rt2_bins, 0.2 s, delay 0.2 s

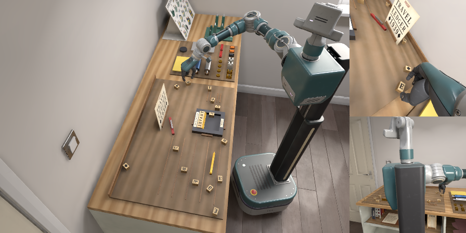R 512 -396 920, -1 0 -100, 96 29 -1, 23, tips 15 21 125, 15 73 126, 7 43 74, -10 41 66, -22 39 59. Base. Camera 761 868 2030, -8 -65 -75, -99 15 -2

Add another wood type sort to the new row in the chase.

0 128 129 120 128 128 128 206 129 132 128 128 126 128 128 128 128 128 128 128 128 128 128 128 128 128
